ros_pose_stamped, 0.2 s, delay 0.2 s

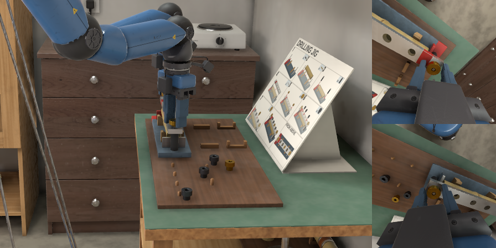R 401 213 845, 0 -1 -100, -65 76 -1, 36. L 366 480 845, 0 0 -100, -51 86 0, 37. Base. Camera 445 -1202 1295, -1 95 -31, 100 2 4
right_pose: {position: {x: 0.4012, y: 0.2126, z: 0.8449}, orientation: {x: -0.347, y: 0.938, z: -0.003, w: 0.000}}
right_gripper: {position: 0.0364}
left_pose: {position: {x: 0.3662, y: 0.4802, z: 0.8445}, orientation: {x: 0.265, y: -0.964, z: 0.000, w: 0.001}}
left_gripper: {position: 0.0373}
base: {forward: 0.0000, left: 0.0000, turn_left: 0.000}

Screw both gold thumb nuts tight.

right_pose: {position: {x: 0.4014, y: 0.2127, z: 0.8456}, orientation: {x: -0.351, y: 0.936, z: -0.003, w: 0.000}}
right_gripper: {position: 0.0194}
left_pose: {position: {x: 0.3663, y: 0.4803, z: 0.8441}, orientation: {x: 0.262, y: -0.965, z: 0.000, w: 0.001}}
left_gripper: {position: 0.0193}
